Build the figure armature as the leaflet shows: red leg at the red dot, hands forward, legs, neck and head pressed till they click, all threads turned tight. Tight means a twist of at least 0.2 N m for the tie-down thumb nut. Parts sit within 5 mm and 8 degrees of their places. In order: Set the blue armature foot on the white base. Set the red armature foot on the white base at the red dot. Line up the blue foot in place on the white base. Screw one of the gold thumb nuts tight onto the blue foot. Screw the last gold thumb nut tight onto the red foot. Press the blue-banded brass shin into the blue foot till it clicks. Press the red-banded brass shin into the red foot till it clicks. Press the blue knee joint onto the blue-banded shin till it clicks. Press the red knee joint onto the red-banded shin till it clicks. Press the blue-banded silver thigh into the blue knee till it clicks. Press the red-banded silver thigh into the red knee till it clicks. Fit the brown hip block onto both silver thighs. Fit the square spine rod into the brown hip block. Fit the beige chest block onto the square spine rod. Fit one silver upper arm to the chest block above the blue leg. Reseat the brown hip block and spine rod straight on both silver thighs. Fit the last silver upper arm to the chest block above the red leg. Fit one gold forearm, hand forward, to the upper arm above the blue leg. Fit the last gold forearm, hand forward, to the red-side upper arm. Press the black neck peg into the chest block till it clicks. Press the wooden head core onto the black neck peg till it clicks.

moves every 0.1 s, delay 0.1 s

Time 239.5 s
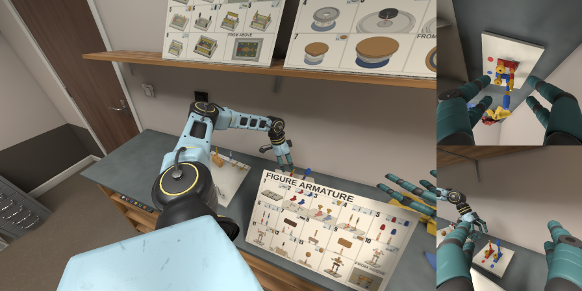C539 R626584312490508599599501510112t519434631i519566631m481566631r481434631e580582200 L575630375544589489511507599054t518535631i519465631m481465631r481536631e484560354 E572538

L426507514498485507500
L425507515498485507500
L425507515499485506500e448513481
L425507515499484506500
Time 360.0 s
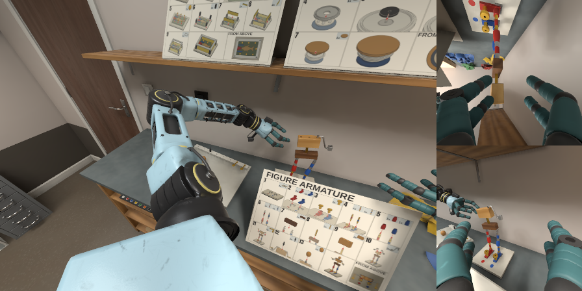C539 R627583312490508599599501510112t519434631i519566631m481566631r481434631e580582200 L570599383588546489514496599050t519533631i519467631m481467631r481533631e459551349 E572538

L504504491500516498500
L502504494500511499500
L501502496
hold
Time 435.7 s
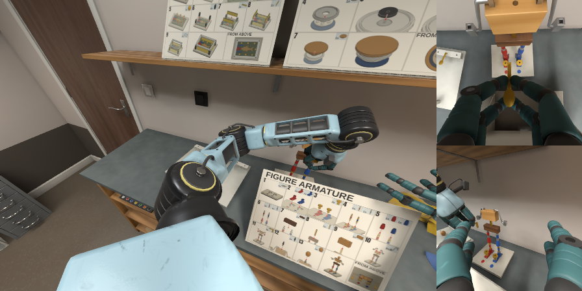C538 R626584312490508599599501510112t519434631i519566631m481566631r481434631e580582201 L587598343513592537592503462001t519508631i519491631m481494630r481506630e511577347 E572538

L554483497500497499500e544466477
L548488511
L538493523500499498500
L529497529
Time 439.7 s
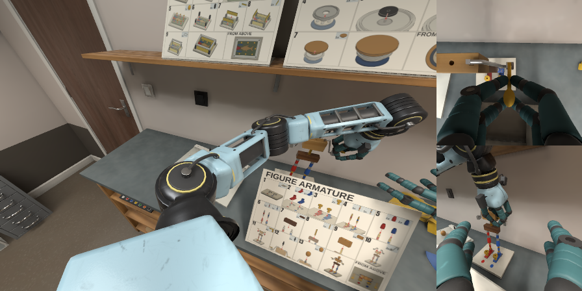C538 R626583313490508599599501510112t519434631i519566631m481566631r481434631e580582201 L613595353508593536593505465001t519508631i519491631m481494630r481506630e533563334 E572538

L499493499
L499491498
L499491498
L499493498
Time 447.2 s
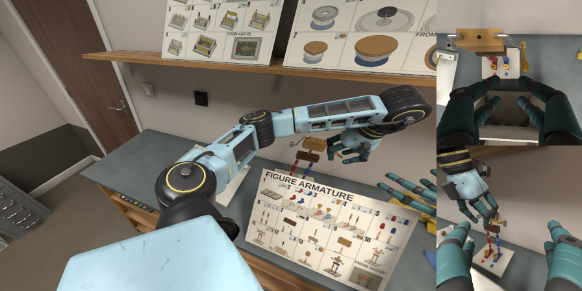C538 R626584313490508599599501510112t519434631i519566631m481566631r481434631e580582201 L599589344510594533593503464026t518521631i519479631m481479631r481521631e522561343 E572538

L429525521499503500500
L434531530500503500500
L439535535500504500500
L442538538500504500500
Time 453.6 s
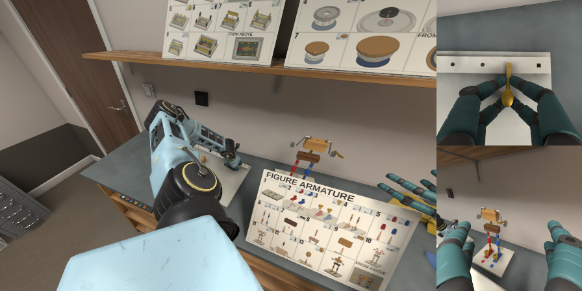C539 R627584312490508599599501510112t519434631i519566631m481566631r481434631e580582200 L521658396523591536585499447001t518507631i519490631m481493630r481504630e457558348 E572538

hold
L499496498
L499493498
L499490498
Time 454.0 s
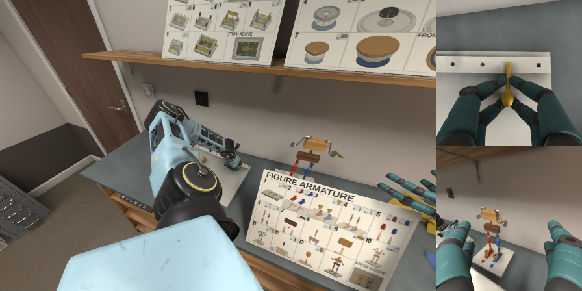C539 R627584312490508599599501510112t519434631i519566631m481566631r481434631e580582200 L521658396523591536585499447001t518507631i519490631m481493630r481504630e457558348 E572538

L499487498
L499485499
L499485499
L499487499
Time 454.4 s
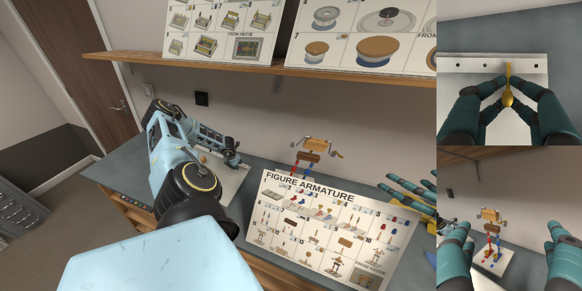C539 R627584312490508599599501510112t519434631i519566631m481566631r481434631e581582201 L521654396523590536585499447001t518507631i519490631m481493630r481504630e455556347 E572538

L499490499
hold
hold
hold
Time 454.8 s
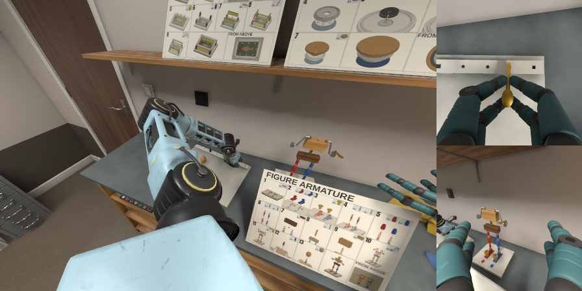C539 R627584312490508599599501510112t519434631i519566631m481566631r481434631e581582201 L520651396523590536585499448001t518507631i519490631m481493630r481504630e453555346 E572538

hold
L501493498
L504485496
L510474492500499500500
L517466486500498500500
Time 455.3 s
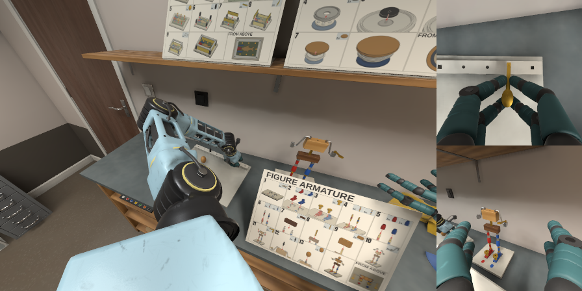C539 R627584312490508599599501510112t519434631i519566631m481566631r481434631e580582200 L521649395523591536585500447001t518507631i519490631m481493630r481504630e453555346 E572538

L525460478499496500500
L532458472499496501500e503504502
L538457469500495501500e510508506
L542456467500495501500
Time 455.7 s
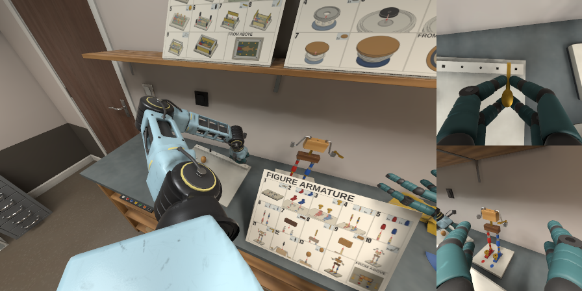C539 R627584312490508599599501510112t519434631i519566631m481566631r481434631e581582201 L529637390521591536587499451001t518507631i519490631m481493630r481504630e452554345 E572538

L543454467500495501500
L543453468500495501500
L542450472500494501500
L541447476500494501500
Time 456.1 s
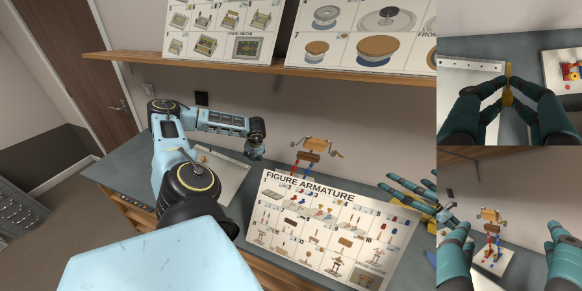C539 R627583312490508599599501510112t519434631i519566631m481566631r481434631e581582201 L543621379518591537590501456001t518507631i519490631m481493630r481504630e458557349 E572538

L539445482500494501500
L537445486500495501500
L537449487500495501500
L538457487500496501500e554504505
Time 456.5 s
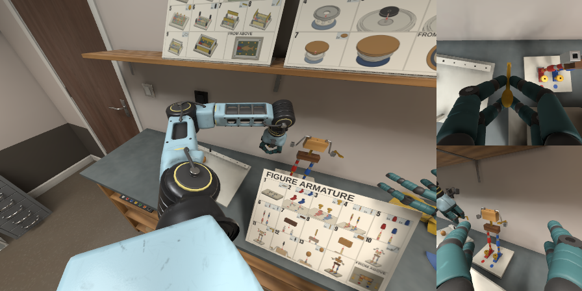C539 R627583312490508599599501510112t519434631i519566631m481566631r481434631e580582200 L556603373514591538592502462001t518507631i519490631m481493630r481504630e472560353 E572538

L538469486500497501500e553501502
L537481485
L531491486
L523498489
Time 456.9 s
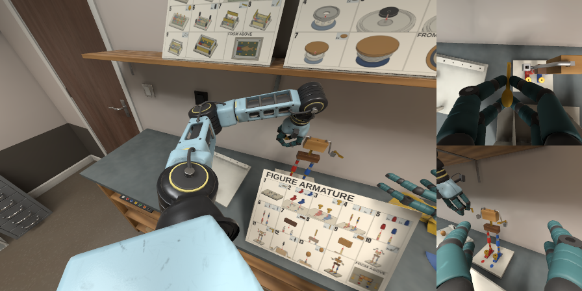C539 R626584312490508599599501510112t519434631i519566631m481566631r481434631e580582200 L569592369512592538594503466001t518507631i519490631m481493630r481504630e489561354 E572538

L513500493
L505500496
hold
hold
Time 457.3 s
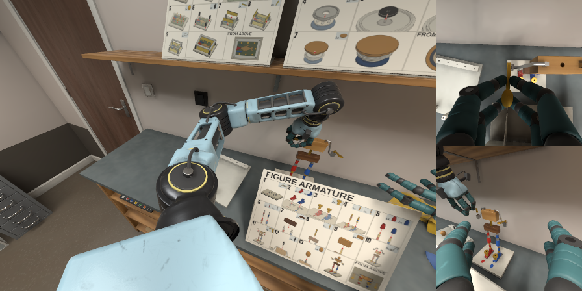C539 R626583312490508599599501510112t519434631i519566631m481566631r481434631e580582200 L575591366511592538594503466001t518507631i519490631m481493630r481504630e496562354 E572538

hold
L501500498500499501500
L502502498499498502500
L502504498498497502500
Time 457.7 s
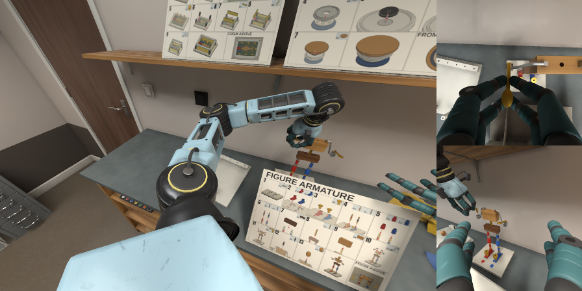C539 R626583312490508599599501510112t519434631i519566631m481566631r481434631e580582200 L576591366511592539594503466001t518507631i519490631m481493630r481504630e496562353 E572538

L501505499498497502500
hold
Lt500492496i500516492
hold
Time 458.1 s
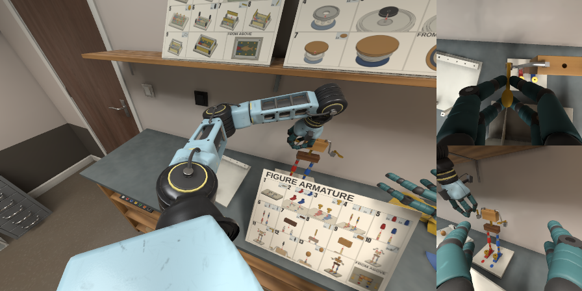C539 R626583312490508599599501510112t519434631i519566631m481566631r481434631e580582200 L576593366508593537595504469001t518507631i519490631m481493630r481504630e498562353 E572538

hold
hold
L499499499500500501500
L499500499
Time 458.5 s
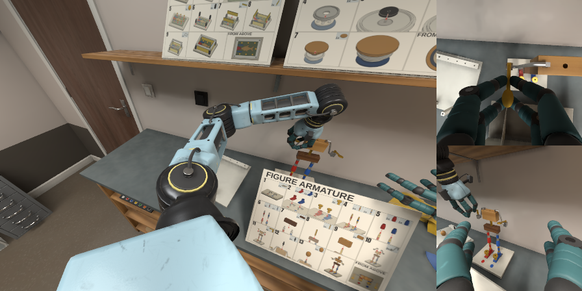C539 R626583312490508599599501510112t519434631i519566631m481566631r481434631e580582200 L576593366508593537595505469001t518507630i519490631m481493630r481504630e498562353 E572538

L499502499
L499503498
L499505498
L499504498
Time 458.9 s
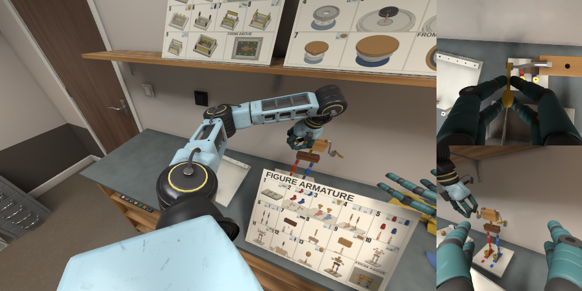C539 R626583312490508599599501510112t519434631i519566631m481566631r481434631e580582200 L576594366507593537595505469001t518507630i519490631m481493630r481504630e499562353 E572538

hold
hold
hold
L499499499
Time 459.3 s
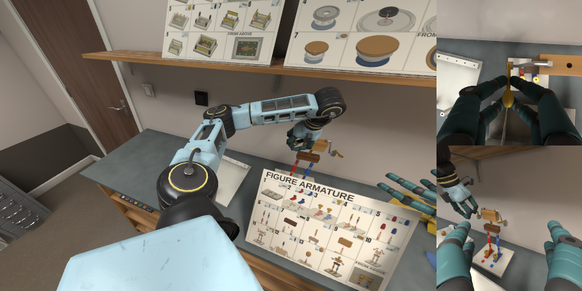C539 R626583312490508599599501510112t519434631i519566631m481566631r481434631e580582200 L576595366507593537595505469001t518507630i519490631m481493630r481504630e498563353 E572538

L499498499498501499500
L498496499496502499500
L498496499495503499500
L498497499496502499500
L499500499
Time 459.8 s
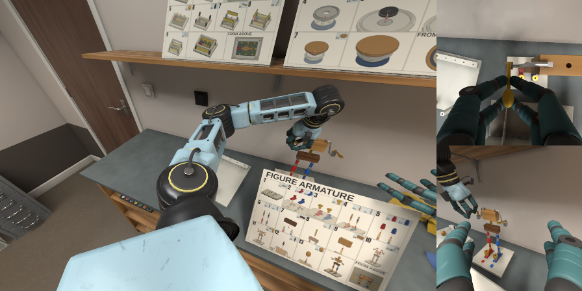C539 R626583312490508599599501510112t519434631i519566631m481566631r481434631e580582200 L576595366508594533594503467001t518507630i519490631m481493630r481504630e497563353 E572538

L499502499
L499503499
L499504499
hold
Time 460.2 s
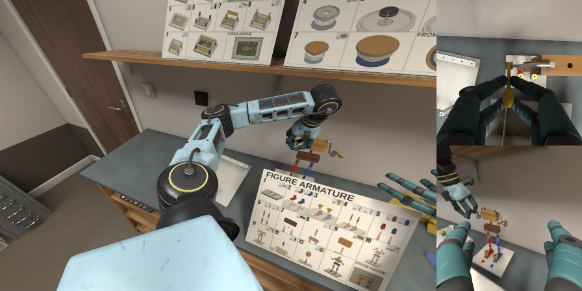C539 R626583312490508599599501510112t519434631i519566631m481566631r481434631e580582200 L576595367509595531594502466001t518507630i519490631m481493630r481504630e497563353 E572538

L499501498
hold
hold
L499500498
L499501498
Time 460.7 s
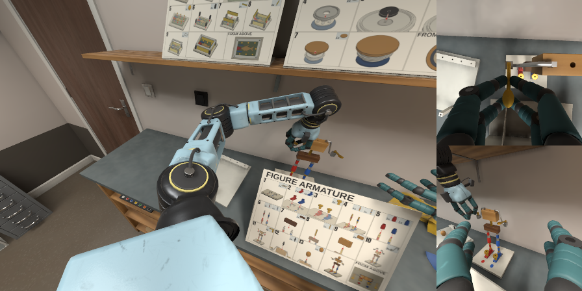C539 R626583312490508599599501510112t519434631i519566631m481566631r481434631e580582200 L576596367509595531594502466001t518507630i519490631m481493630r481504630e497563353 E572538

L499503498
L499504499
L499504499
L499504499
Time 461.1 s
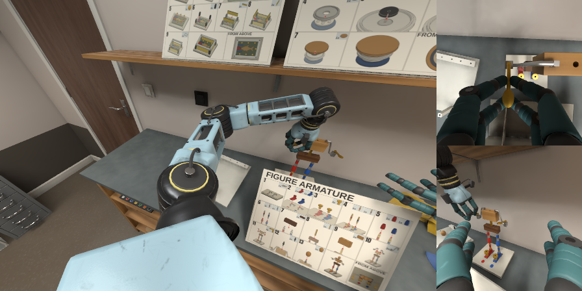C539 R626583312490508599599501510112t519434631i519566631m481566631r481434631e580582200 L576597367509595531594502466001t518507630i519490631m481493630r481504630e497563353 E572538

hold
hold
hold
hold
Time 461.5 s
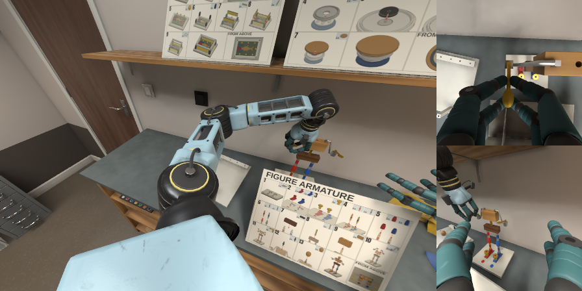C539 R626583312490508599599501510112t519434631i519566631m481566631r481434631e580582200 L576599367509595531594502466001t518507630i519490631m481493630r481504630e496564353 E572538

L499499498500500501500t500496498i500508497m500507497r500493497
Lt500499500i500500499m500499500r500499500
Lt500502500i500498500m500498500r500502500
Lt500504500i500496500m500496500r500504500
Lt500511500i500490500m500491500r500513500
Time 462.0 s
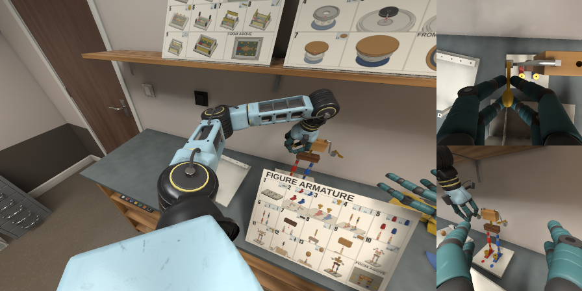C539 R626583312490508599599501510112t519434631i519566631m481566631r481434631e580582200 L576599367508595531594503466004t518509631i519488631m481491631r481506631e497564353 E572538

Lt500521500i500479500m500482500r500522500
Lt500517500i500485500m500483500
Lt500510500
Li500498500m500494500
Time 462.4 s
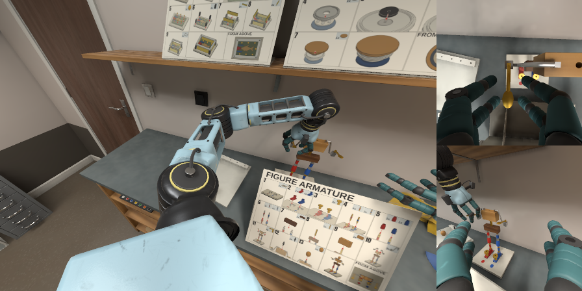C539 R626583312490508599599501510112t519434631i519566631m481566631r481434631e580582200 L576599367508595531594503466039t518527631i519472631m481476631r481524631e497564353 E572538

hold
hold
hold
L498495497
L496488493
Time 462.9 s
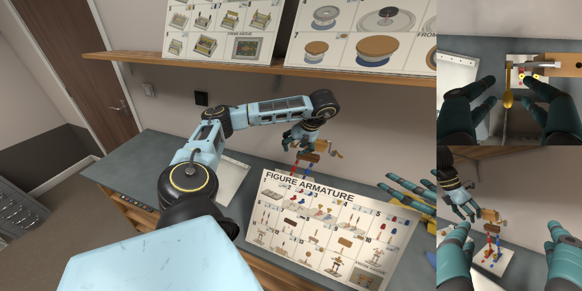C539 R626583312490508599599501510112t519434631i519566631m481566631r481434631e580582200 L576598366508595531594503466040t518528631i519472631m481472631r481528631e497564353 E572538

L490481488500500499500
L481477486500499499500
L466480490500495497500
L450490498500489495500
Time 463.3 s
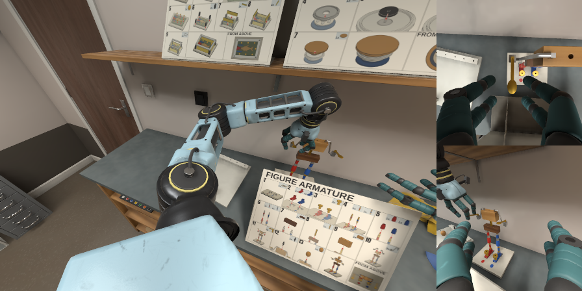C539 R626583312490508599599501510112t519434631i519566631m481566631r481434631e580582200 L572593363509594532594502467040t518528631i519472631m481472631r481528631e494562354 E572538

L438502506500481491500
L431512511499471486500
L430517514498463482500
L432519515497458479500e416484473
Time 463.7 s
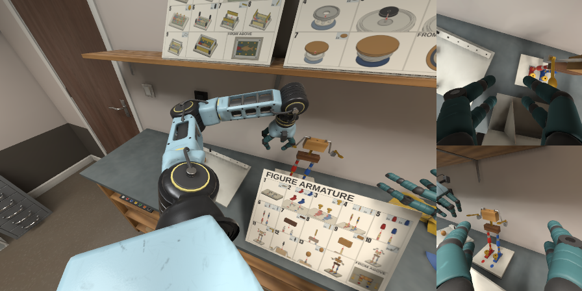C539 R626583312490508599599501510112t519434631i519566631m481566631r481434631e580582200 L552594366513593534599489491040t518528631i519472631m481472631r481528631e474560353 E572538

L436520517496456477500e422487465
L439522519495456476500e430490459
L441523523494457475500e438495455
L443523527494457474500
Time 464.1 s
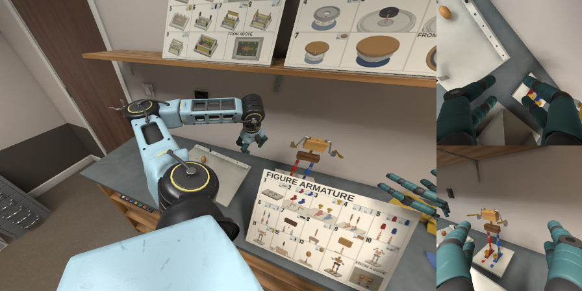C538 R627583312490508599599501510112t519434631i519566631m481566631r481434631e581582201 L531601373520590539584464540040t518528631i519472631m481472631r481528631e446554343 E572538

L446524530493457473500
L449525534493458473500
L453526539492459473500e477513471
L456527544491459472500e483519478
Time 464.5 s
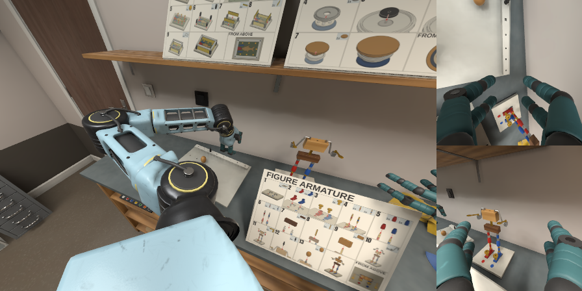C538 R627583312490508599599501510112t519434631i519566631m481566631r481434631e581582201 L513610384528586544539448576040t518528631i519472631m481472631r481528631e430555327 E572538

L460529549490460471500e491523489
L464530554489461471500e499525498
L468531558489462471500e506525508
L472531560489463472500e512526515
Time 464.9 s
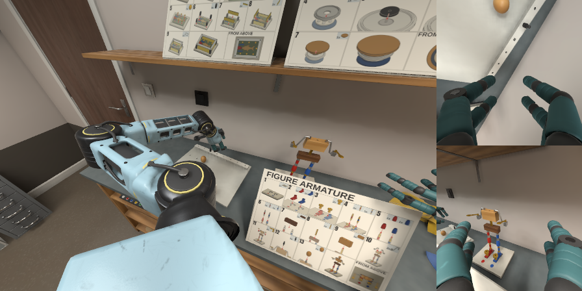C538 R627583312490508599599501510112t519434631i519566631m481566631r481434631e581582201 L500620402535581548481456588040t518528631i519472631m481472631r481528631e426562322 E572538

L474532559489466473500e517526520
L477532556489469474500e521528522
L480533550490472477500e523527521
L483535543491476480500
